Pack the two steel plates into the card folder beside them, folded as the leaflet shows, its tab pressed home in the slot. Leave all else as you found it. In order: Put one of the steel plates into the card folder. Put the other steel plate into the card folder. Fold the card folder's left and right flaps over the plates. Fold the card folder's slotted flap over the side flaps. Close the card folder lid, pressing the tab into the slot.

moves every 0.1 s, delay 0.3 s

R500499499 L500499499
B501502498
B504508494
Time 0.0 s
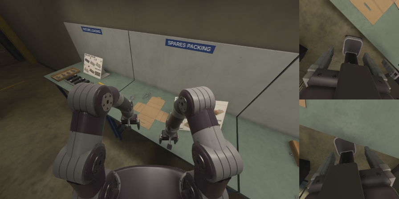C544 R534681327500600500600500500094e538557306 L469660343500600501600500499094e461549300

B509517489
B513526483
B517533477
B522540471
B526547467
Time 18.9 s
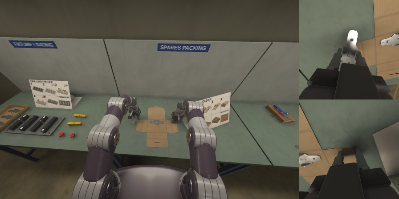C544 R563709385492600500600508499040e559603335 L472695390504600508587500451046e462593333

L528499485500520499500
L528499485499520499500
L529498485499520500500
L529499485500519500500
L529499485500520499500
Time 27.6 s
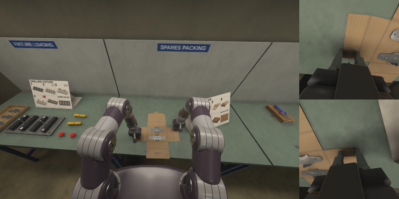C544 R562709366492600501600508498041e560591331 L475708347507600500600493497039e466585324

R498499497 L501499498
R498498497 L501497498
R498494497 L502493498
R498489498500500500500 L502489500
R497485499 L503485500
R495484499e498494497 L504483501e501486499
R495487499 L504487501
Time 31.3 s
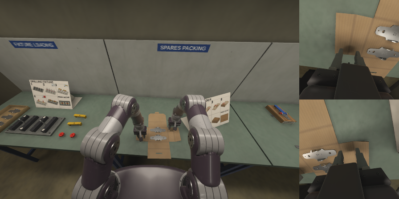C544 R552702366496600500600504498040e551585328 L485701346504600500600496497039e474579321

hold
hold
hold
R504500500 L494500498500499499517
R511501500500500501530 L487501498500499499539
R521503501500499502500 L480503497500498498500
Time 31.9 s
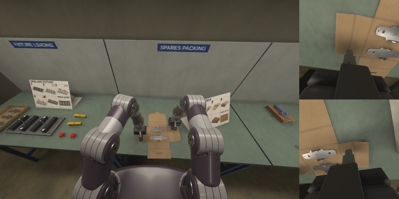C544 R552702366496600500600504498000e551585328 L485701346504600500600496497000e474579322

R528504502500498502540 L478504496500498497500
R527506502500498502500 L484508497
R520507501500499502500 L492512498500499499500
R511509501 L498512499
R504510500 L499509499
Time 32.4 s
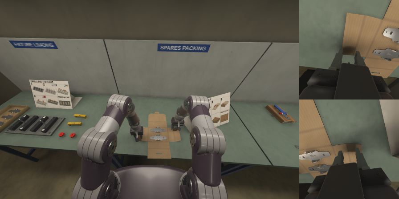C544 R558703366494600500600506499040e557587329 L479702345506600500600494499039e468580322

R500509499
R499507498
R499504499
hold
L500500499
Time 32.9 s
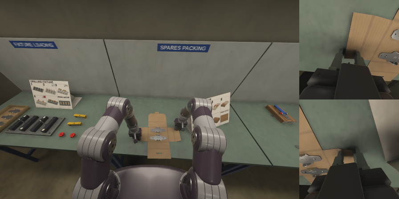C544 R565708367492600499600508500040e562592330 L476707345508600500600492500039e467584324

hold
hold
hold
R497499499500500502500 L502500500500501498500
R494498498500500505500e503499502 L505500501500502495500
R493498498e502499502 L506499501
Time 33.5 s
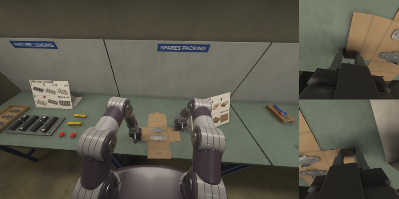C544 R566709367492600500600508500040e562593330 L476707345508600500600492500039e467584324

R495499498e499500501 L504499500
R496499499e499501501 L502499499
Re500501501
hold
hold
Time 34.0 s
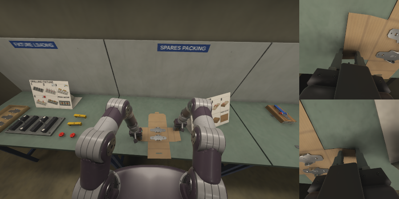C544 R564709367488599500599512500041e562592331 L478707346512599500599488499040e466585323

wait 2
L501499499
R497495498 L502497499
R497491498 L502494499
R495488498 L503491500
R494487498 L505489500
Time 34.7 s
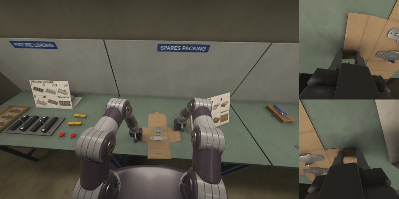C544 R563709367488599500599512500041e562592331 L478707346512599500599488499040e466585323

R492485498 L507487500
R490485498 L508487500
R488486498 L510488500
R487489498 L512489500
R486491498 L514491500
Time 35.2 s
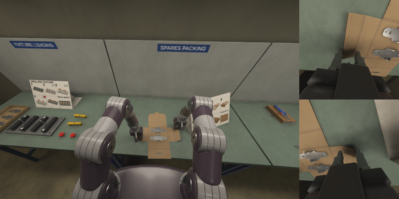C544 R562704367488599500599512500041e561587329 L479704346512599499599488499040e468581322

R485494498 L515493500
R484497498 L516495500
R486502498500500500500 L513499499
R495509499500500497500 L503507499501500503500
R505515499500500494460 L493513499501500507461
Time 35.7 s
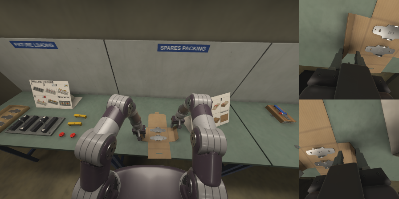C544 R556698367488599500599512500041e557583328 L486698346512599500599488499040e471577320

R507511500500500494500 L493511500500500506500
R503505499500500496500 L497504500500500504500
L500500500
hold
hold
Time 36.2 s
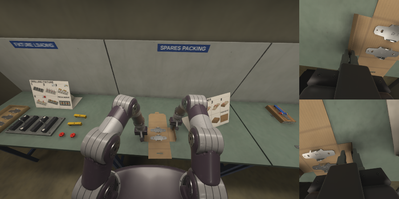C544 R554702367494600500600506500024e554585330 L487701345506600500600494499008e475580322

hold
hold
hold
R501500498500500494508 L502500500500500506510
R504499497500499486500 L503501499500499514505
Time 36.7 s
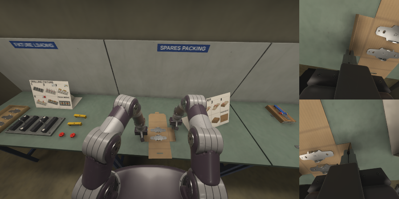C544 R555702367498600500600502500006e553585330 L486701346503600500600497500002e476580322

R501500498500499482500 L504501500500499518500
R498500499500500482500 L504501500501500518500
R497500500500500487500 L502500501501501513500
R498499500 L501500500
R499499500501500498500 L500500500500500502500
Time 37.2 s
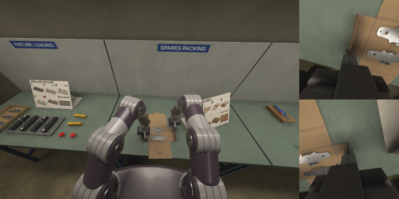C544 R556702366514599500599486501005e547586330 L487702345487599499599513501005e483582321

hold
hold
R499499499500500498500 L500499499500500502500
R499497500500500496500 L501499500501500503500
R499493500500500498500 L501495500501500501500
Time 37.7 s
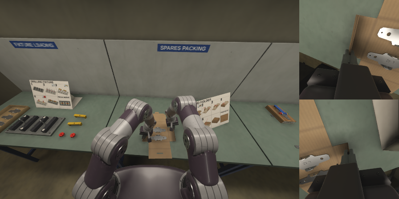C544 R555703367525597500597475501004e542587330 L488702346474597499597526501005e488584319

R498488499500500503500 L501491499500500497500
R497485499500500508500 L502487499500500493500
R497484499500500510500 L502485499500500490500
R496485499500500511500 L504485499500500489500
R495488498500500510540 L505487499500500490540
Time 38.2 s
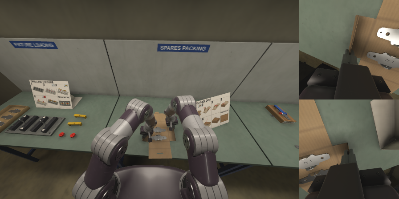C544 R555701367528596500596472501004e542586329 L488701346473596500596527501004e488583319

R496492499500500506540 L503492500500500494540
R499497499500500502540 L501497500500500497540
R500499500500500501540 L499500499500500499528
R500500499500500500540 L499500499500500500500
R499499499500500500539
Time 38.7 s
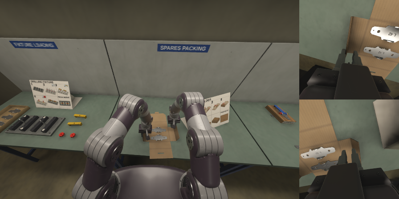C544 R553694367511599501599489501034e547579327 L490694346489599500599511501040e483575317

hold
hold
R499502499500501501500 L500502498500500499500
R496518500500501507500 L501516497500500493500
R492533502500500512500 L501530496500500488500
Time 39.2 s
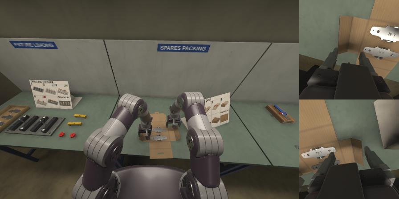C544 R553694367510599500599490501094e547579327 L490694346490599500599510501068e482575317

R492534501500500511500 L499531498500500489500
R493526500500500508500 L498524500501500492500
R495514499 L498513499
hold
hold
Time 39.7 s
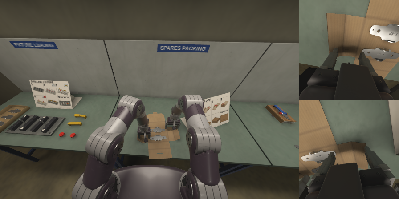C544 R551704367499600500600501501094e550587330 L490704345501600500600499501068e480582322

hold
hold
R500496499 L500495499
R500492499 L500489499500500499503
R500485499 L499480499500499500500
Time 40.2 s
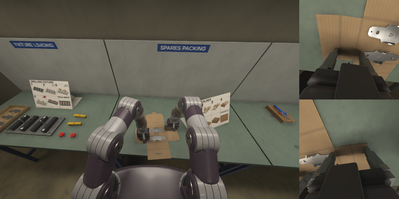C544 R550708367495600500600505501094e550590331 L490707345505600501600495501068e479584323

R500479499500499500500 L496475498500499501515
R502480499500497498500 L489478496500498502500
R504485500500495496500 L483485494499496503508
R504491500500496496500 L482492495499496503500
R503496500500497498500 L486497496500497503500
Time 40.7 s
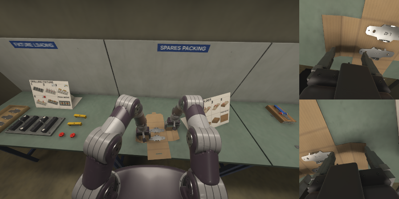C544 R550703367495600500600505501094e551586330 L490700345504600500600496501086e478578320

R501499500500499499500 L492500497
hold
hold
hold
R504499499500500501485 L496499498500500498486
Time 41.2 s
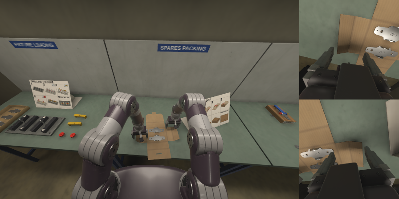C544 R552699368500600500600500507094e550583329 L483696343500600500600500507094e475574319

R509500500500500503460 L492500498500500497460
R516501501500500506468 L487501498500500495460
R519503501500499508486 L484503498500499493479
R516508501500500506500 L487507498501499494500
R509514500500500503500 L492512498501500496500
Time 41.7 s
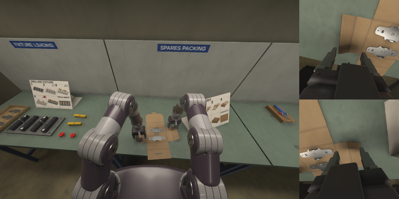C544 R553699368499600500600501507065e552583329 L482696343502600500600498507077e473574320

R503518499 L496516498
R500518499500500500500 L499516499
R496511499 L503510499
R492502498 L507503499
R491493498 L507497499
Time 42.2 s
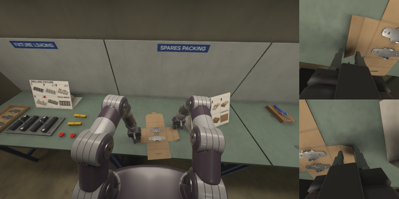C544 R560704368490599499599510507040e559589331 L476701342511599501599489507041e466579320

R491488498 L506493499
R490487498 L507491500
R488487498 L508492500
R486491498 L510494500
R484494498 L512496500
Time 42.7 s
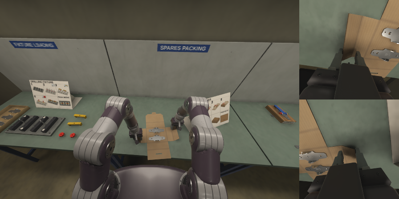C544 R558706368490599499599510507040e557589331 L478704342510599501599490507041e468580321

R483499497 L514499501
R485502497500500500478 L513502500500500501477
R496505498500500497500 L503504499500500504500
R507505500500500493460 L492504499500500507470
R510504500500500493500 L489503499499500507500
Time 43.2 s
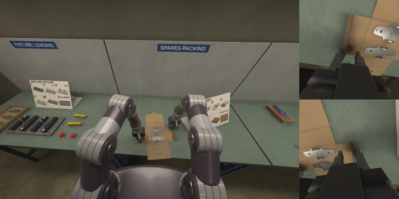C544 R550701368490600500599510507040e552586330 L484701343510599501599490507041e472578320

R507503499500500495500 L494501501500500504500
R502503498 L497501500500500502500
R501503498500501499500
hold
hold
